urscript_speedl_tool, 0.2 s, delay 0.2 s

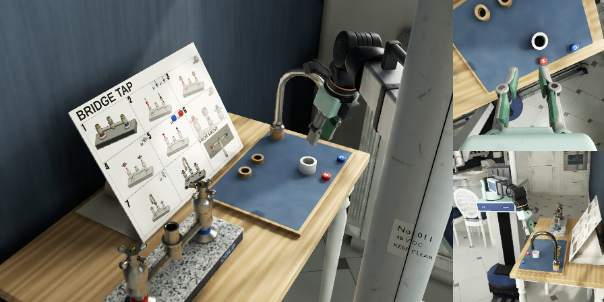R 208 574 931, -16 96 23, 82 0 57, 33. Camera 724, 0 55 83, 100 0 0

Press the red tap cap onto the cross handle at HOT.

speedl(in_tool([-0.032, 0.014, 0.131, 0.01, 0.03, 0.03]), a=5)
rq_move(167)
